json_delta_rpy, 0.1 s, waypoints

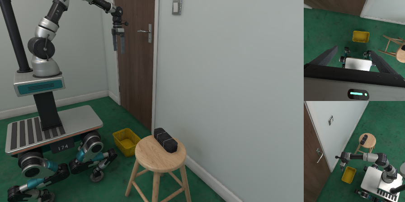R 545 107 887, 0 0 -100, 0 -100 0, 128. Camera -41 -1198 1120, 52 74 -43, 82 -57 2

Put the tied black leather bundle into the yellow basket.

{"arm": {"position": {"x": -0.8, "y": -46.3, "z": -27.2}, "rotation": {"roll": -3.8, "pitch": -3.8, "yaw": -7.5}}}
